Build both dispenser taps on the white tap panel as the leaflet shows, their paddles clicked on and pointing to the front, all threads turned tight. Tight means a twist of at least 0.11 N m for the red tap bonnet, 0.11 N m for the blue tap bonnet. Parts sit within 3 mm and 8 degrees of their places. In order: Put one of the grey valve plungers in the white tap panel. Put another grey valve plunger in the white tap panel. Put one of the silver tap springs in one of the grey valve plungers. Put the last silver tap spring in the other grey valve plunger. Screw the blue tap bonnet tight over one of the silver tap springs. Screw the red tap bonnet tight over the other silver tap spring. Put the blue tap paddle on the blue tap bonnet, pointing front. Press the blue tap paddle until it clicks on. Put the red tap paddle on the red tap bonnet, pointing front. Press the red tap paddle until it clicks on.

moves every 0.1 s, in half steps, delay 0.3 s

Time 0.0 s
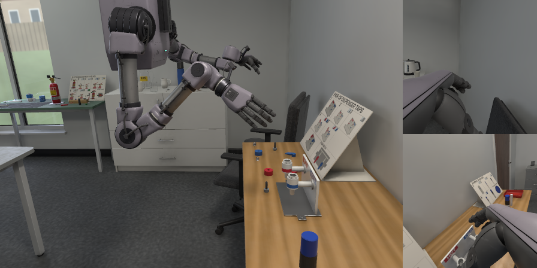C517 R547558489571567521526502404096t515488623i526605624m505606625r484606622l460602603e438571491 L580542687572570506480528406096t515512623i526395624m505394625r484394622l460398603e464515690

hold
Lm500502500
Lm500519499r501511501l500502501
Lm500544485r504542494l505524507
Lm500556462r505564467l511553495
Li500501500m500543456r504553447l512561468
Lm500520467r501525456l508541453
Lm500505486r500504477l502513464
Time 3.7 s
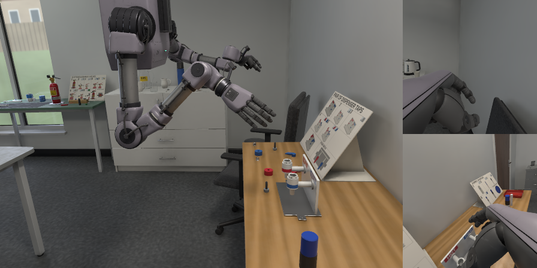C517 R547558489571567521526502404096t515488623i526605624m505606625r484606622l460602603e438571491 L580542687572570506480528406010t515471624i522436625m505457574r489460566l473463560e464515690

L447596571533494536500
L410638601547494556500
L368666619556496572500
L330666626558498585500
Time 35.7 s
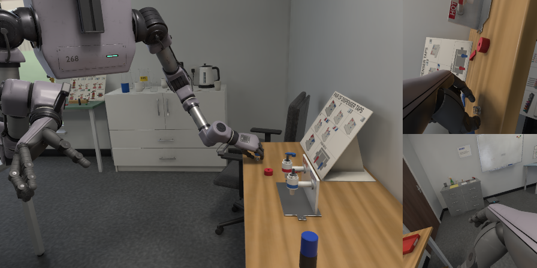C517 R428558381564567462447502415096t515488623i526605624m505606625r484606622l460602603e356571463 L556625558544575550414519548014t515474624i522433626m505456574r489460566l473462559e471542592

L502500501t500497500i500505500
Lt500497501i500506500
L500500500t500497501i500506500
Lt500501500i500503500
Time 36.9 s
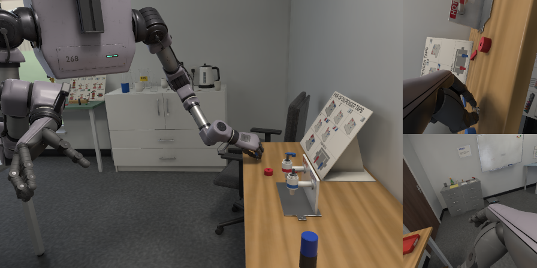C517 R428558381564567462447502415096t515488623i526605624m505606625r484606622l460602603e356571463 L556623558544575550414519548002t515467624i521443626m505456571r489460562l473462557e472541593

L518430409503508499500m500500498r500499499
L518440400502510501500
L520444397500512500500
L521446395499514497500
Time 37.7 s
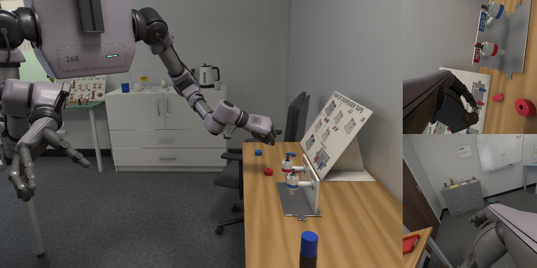C517 R428558381564567462447502415096t515488623i526605624m505606625r484606622l460602603e356571463 L563596523551574544421520558002t514467624i521444626m505456566r488459559l473461554e479546586

L517468402500510500500
L513488423501508498500
L509510446
L506526469498504499500
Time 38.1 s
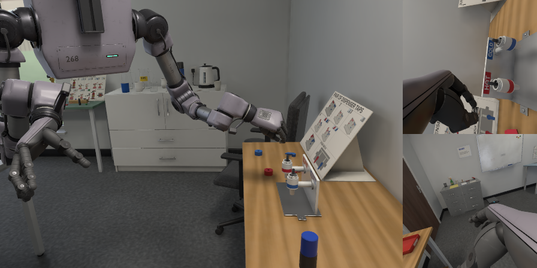C517 R428558381564567462447502415096t515488623i526605624m505606625r484606622l460602603e356571463 L567586499554574539427519565002t514467624i521444626m505456566r488459559l473461554e478560566

L501530485
L499522497
L500508500500500500500
hold
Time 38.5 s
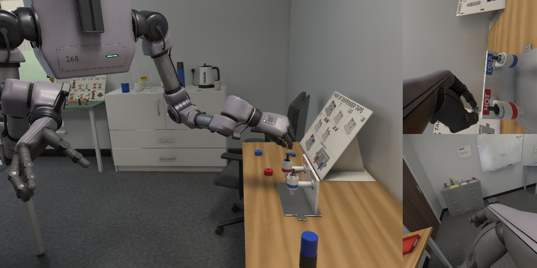C517 R428558381564567462447502415096t515488623i526605624m505606625r484606622l460602603e356571463 L569588488556574537429520568002t514467624i521444626m505456566r488459559l473461554e476567550

hold
L500502500500500496500
L499508497501500494500
L497514496500500496500
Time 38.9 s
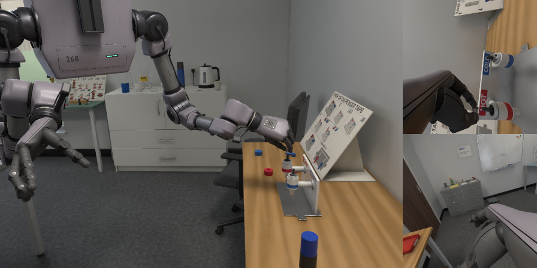C517 R428558381564567462447502415096t515488623i526605624m505606625r484606622l460602603e356571463 L569590488556574537429520568002t514467624i521444626m505456566r488459559l473461554e475567550

L499518497
L500518500t503493499r500500499l500500499
L500520500
L500520500t500498500
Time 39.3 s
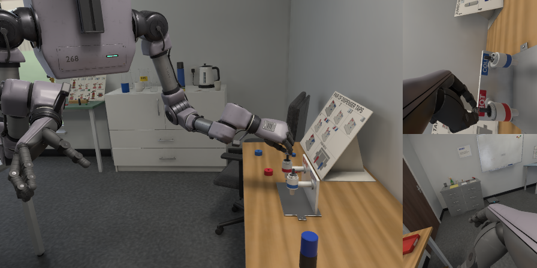C517 R428558381564567462447502415096t515488623i526605624m505606625r484606622l460602603e356571463 L569592488559572537430522568002t514467624i521444626m505456566r488459559l473461554e473568549

L500522500500500500500t500500499i500501500
L499522502t501500500
Li500501500
L500514504t505501501i500500499
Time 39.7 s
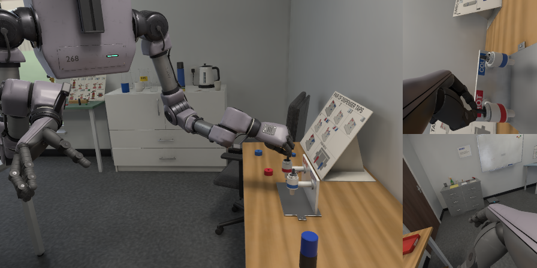C517 R429558381564567462447502415096t515488623i526605624m505606625r484606622l460602603e356571463 L569595487559571537430522568000t513462623i521449624m505456566r488459559l473461553e472568548

Lt502502500i501496500m500500501r500500501l500500501
Lt501503500
Lt501505500i501494501
Lt500508501i501490501m500500503r500501503l500501502
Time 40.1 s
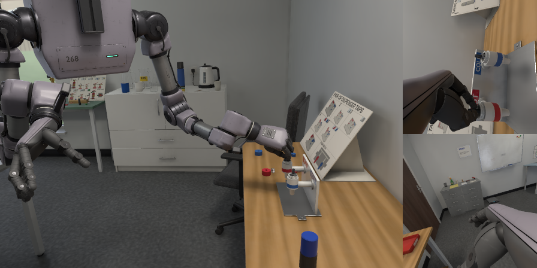C517 R428558381564567462447502415096t515488623i526605624m505606625r484606622l460602603e356571463 L569598487559572537430522568000t515463623i521449624m505456566r488459559l473461553e472568548

Lt500509501i501490501m500500505r500501504l500501504
L500500500t500510501i501492501m500500505r500501505
Lt499502501i500498501m500500504l500500503
L494492499t499502500i500497500r500500503
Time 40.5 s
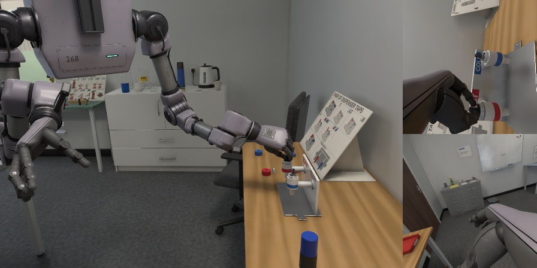C517 R428558381564567462447502415096t515488623i526605624m505606625r484606622l460602603e356571463 L569598487559572537430522568005t515469624i522441625m505456569r489459561l473462555e472568548

L484480496t500499500l500500501
L473476508499500502500i500497500m500500501
L465480531498500504500
L465498563495500509500
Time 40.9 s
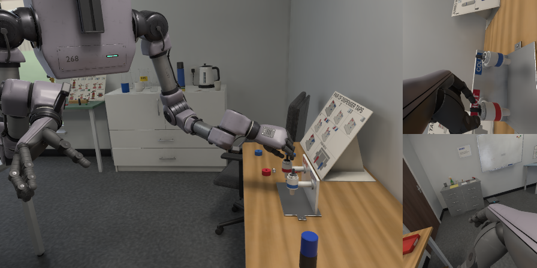C517 R428558381564567462447502415096t515488623i526605624m505606625r484606622l460602603e356571463 L568596487559572537430522568013t515474624i522435625m505456573r489460565l473462559e472568548

L471522589492500514500
L483544605489500517500
L500560603487500520500
L512570591488500518500
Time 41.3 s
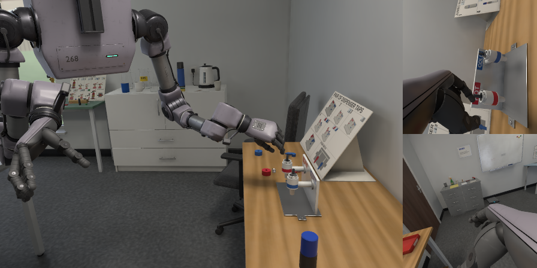C517 R428558381564567462447502415096t515488623i526605624m505606625r484606622l460602603e356571463 L561595497555576535429521567014t515474624i522433626m505456574r489460566l473462559e469566558

L520572575491500513500
L518566554495500509500
L515550531
L509530512
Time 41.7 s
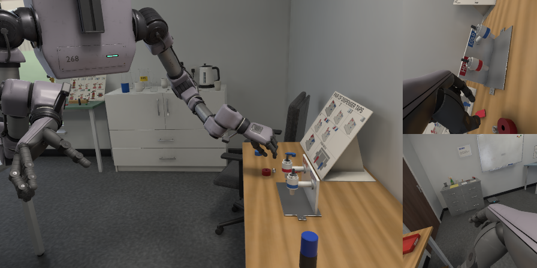C517 R429558381564567462447503415096t515488623i526605624m505606625r484606622l460602603e356571463 L561608518545585528427517566014t515474624i522433626m505456574r489460566l473462559e477548584

hold
L502500501
hold
hold
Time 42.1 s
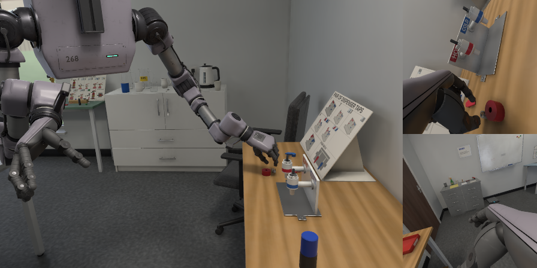C517 R428558381564567462447502415096t515488623i526605624m505606625r484606622l460602603e356571463 L564618524543587526426516566014t515474624i522433626m505456574r489460566l473462559e479546585

hold
L504510502500498500500
L509520505
L511524506
L512524507
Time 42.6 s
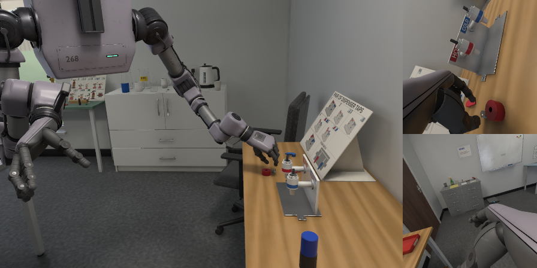C517 R428558381564567462447502415096t515488623i526605624m505606625r484606622l460602603e356571463 L564618524543586526426516566014t515474624i522433626m505456574r489460566l473462559e479546585

L511522506
L509520505t500498500i500502500
L505514503t500495500i500505500
L504506502
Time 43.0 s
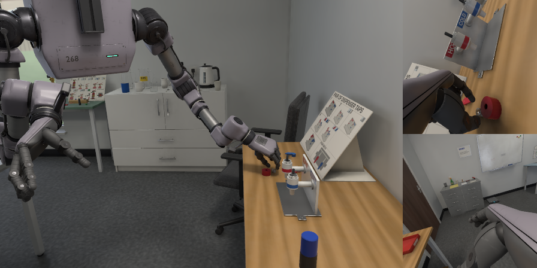C517 R428558381564567462447502415096t515488623i526605624m505606625r484606622l460602603e356571463 L566623525542586527426516565014t515474624i522433626m505456574r489460566l473462559e479549583

Lt500495500i500505500
Lt500496500i500505500
L500500500t500496500i500505500
Lt500496500i500505500
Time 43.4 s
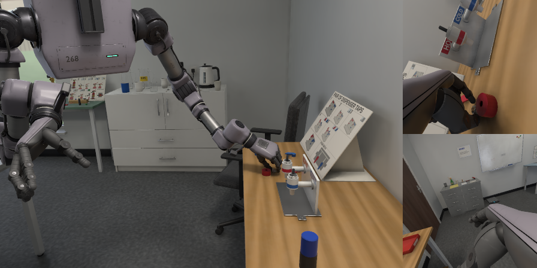C517 R428558381564567462447502415096t515488623i526605624m505606625r484606622l460602603e356571463 L567626526542586527426516565008t515470624i522437626m505456574r489460566l473462559e479551581

Lt500498499i500503499
Lt501495498i500506497m500500497r500500497l500500498
hold
Lt501492498i500507498m500500497r500500497l500500497
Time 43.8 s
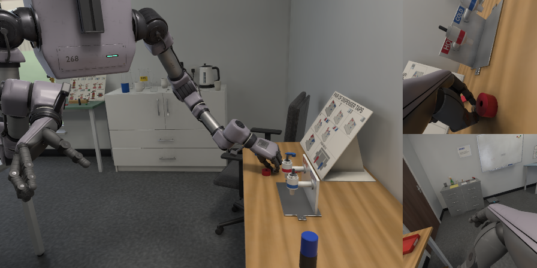C517 R428558381564567462447502415096t515488623i526605624m505606625r484606622l460602603e356571463 L568626526542586527426516565004t515467625i522440626m505456574r489460566l473462559e479551581

L500498500m500500497r500500497
L501482498m500500497r500500497l500500498
L501462494m500500497l500499498
L502436480m500500497r500499498
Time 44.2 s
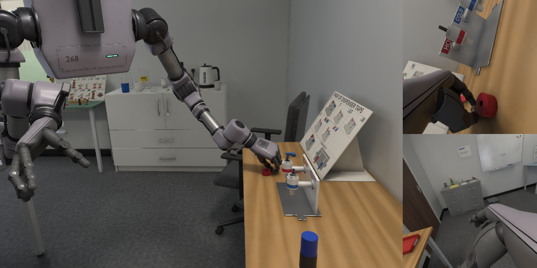C517 R428558381564567462447502415096t515488623i526605624m505606625r484606622l460602603e356571463 L568626526542586527426516565003t515467624i521441625m505456571r489460563l473462557e479551581

L502418460
L503410436
L504412418500502500500
L502414410500512500500
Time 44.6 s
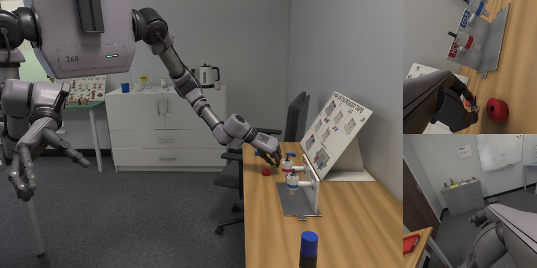C517 R428558381564567462447502415096t515488623i526605624m505606625r484606622l460602603e356571463 L568618524543587527426516565002t514466624i521441626m505456568r489459560l473461555e481547584

L501418411500522500500
L505426421501526498500
L506438428501528498500
L505466441500522500500
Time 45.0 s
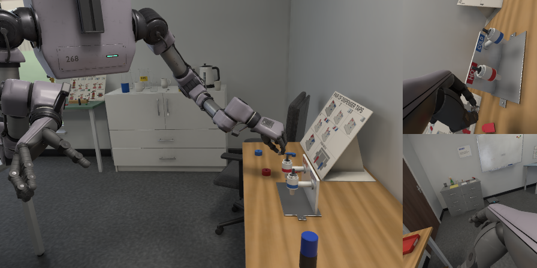C517 R428558381564567462447502415096t515488623i526605624m505606625r484606622l460602603e356571463 L568598507543587525429516568002t514466624i521441626m505456566r488459559l473461554e487547580

L502496460500512500500
L501522478500506500500
L501532489500504500500
L501522498
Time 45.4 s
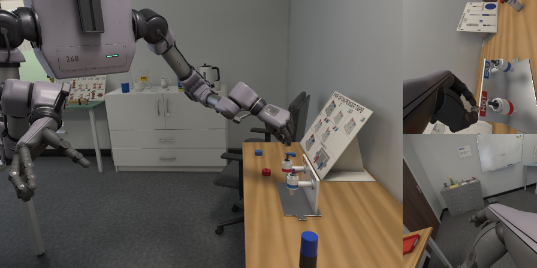C517 R429558381564567462447502415096t515488623i526605624m505606625r484606622l460602603e356571463 L569585491548586517443516580002t514466624i521441626m505456566r488459559l473461554e492550573

hold
hold
hold
hold
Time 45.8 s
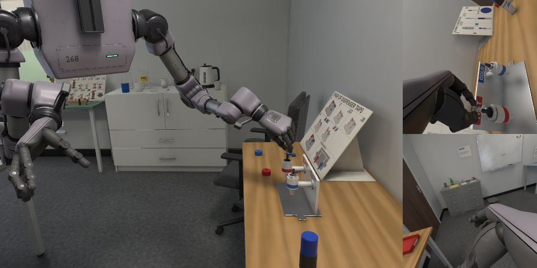C517 R428558381564567462447502415096t515488623i526605624m505606625r484606622l460602603e356571463 L569590488548586515446516582002t514466624i521441626m505456566r488459559l473461554e488555568

L499504502496500498500
L499510502493500496500t502494499r500500499l500500499
L499514502
L500518500
L500520500
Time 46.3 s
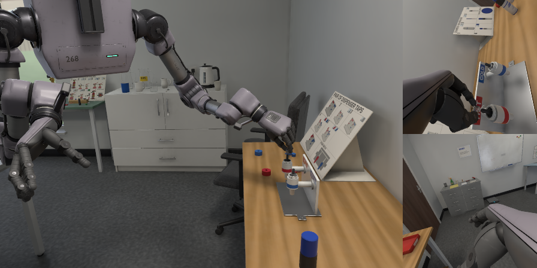C517 R428558381564567462447502415096t515488623i526605624m505606625r484606622l460602603e356571463 L569591488549586514446518582002t514466624i521441626m505456566r488459559l473461554e488555569

L500518500
L500518500
L500518500t501495499i499505499
L498512499t501498500i500502500
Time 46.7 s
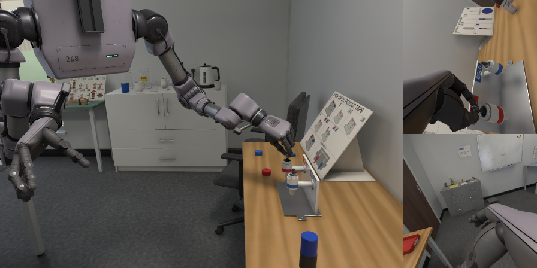C517 R428558381564567462447502415096t515488623i526605624m505606625r484606622l460602603e356571463 L569595488550586512446520582002t515466625i521441626m505456566r488459559l473461553e485556568

Lt500501500i500499500
hold
Lt500501500
Lt500501500i500499500
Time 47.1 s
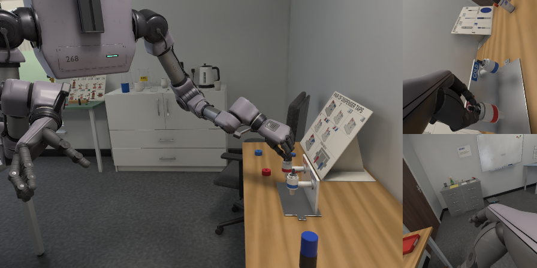C517 R428558381564567462447502415096t515488623i526605624m505606625r484606622l460602603e356571463 L569598488550586512446520582003t515467625i522441626m505456566r488459559l473461553e484558567

Lt500504500i500497500
Lt500507500i500494500m500500502r500501502l500500502
Lm500500505r500501505l500501504
Lt500503500m500500506r500501505l500501504
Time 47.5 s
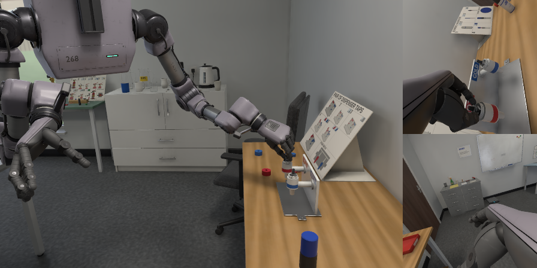C517 R428558381564567462447502415096t515488623i526605624m505606625r484606622l460602603e356571463 L569598488550586512446520582005t515468625i522439626m505456566r488459559l473461553e484558567

Lm500500505r500500505l500501504
L497494501501500498500m500500503r500500503
L488482505501498498500t500503500i500496500
L477474517501490498500t501507500i501493500m500500501
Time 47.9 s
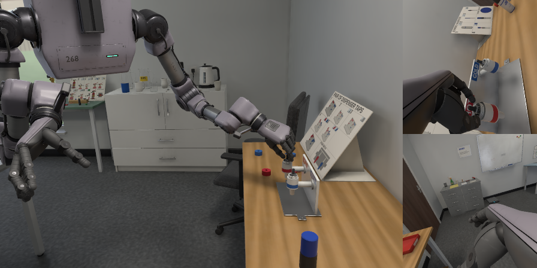C517 R428558381564567462447502415096t515488623i526605624m505606625r484606622l460602603e356571463 L569598488550586512446519582014t515474625i522434626m505457572r489460563l473462557e484558567

L467474539505480496500t500509500i501490500
L462486566508466493500
L461500588511450492500
L465512604514440492500
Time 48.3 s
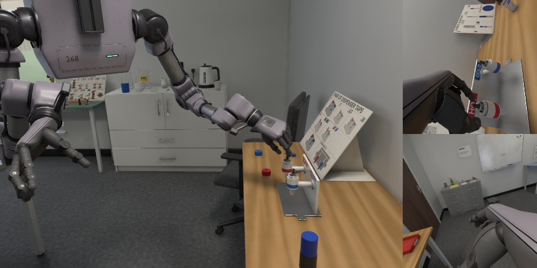C517 R428558381564567462447502415096t515488623i526605624m505606625r484606622l460602603e356571463 L566593491550585516442520579020t515478625i523429626m505457574r489460565l473463559e483557569

L473522606516438493500
L480528610517440494500
L488532610515452497500
L494536611510468499500
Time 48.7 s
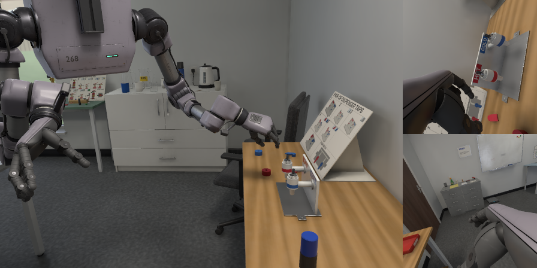C517 R428558381564567462447502415096t515488623i526605624m505606625r484606622l460602603e356571463 L558594512544580541417518553028t515483625i523423626m505457574r489460566l473463559e474557574

L498540615
L501542615
L504546614
L507550604
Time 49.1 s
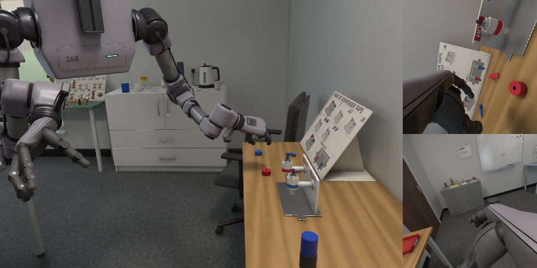C517 R428558381564567462447502415096t515488623i526605624m505606625r484606622l460602603e356571463 L555601537530575559405517527028t515483625i523423626m505457574r489460566l473463559e472553580

L511554593
L511550575
L510538549
L507524524
